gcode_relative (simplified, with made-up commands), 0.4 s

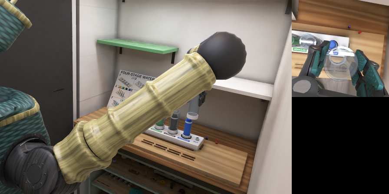R 807 -426 1106, 32 -8 -95, -24 -97 0, 54. Base. Camera -315 -625 1479, 87 36 -33, 41 -91 9

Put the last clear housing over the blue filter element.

G91 G1 X27.2 Y20.2 Z-1.7 A-0.5 B-0.9 C8.1 S45.6
